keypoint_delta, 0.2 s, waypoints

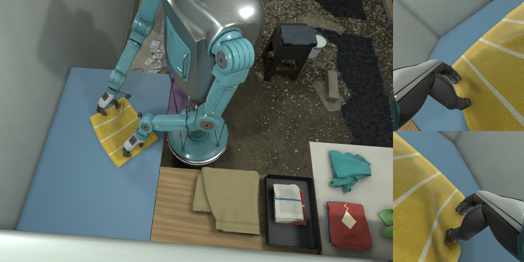R -440 1193 644, 0 100 0, -84 0 -54, 52, tips 15 14 124, 21 80 125, 4 80 125. L -289 1194 424, 0 100 -1, 80 1 60, 54, tips 15 -12 124, 21 -81 125, 4 -81 125. Base. Camera 1213, 2 92 40, 100 -2 0

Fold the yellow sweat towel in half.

R500504500504500502496499497t500500500i500500500m500500500 L500502500504500503496500497t500500500i500500500m500500500 B500500500
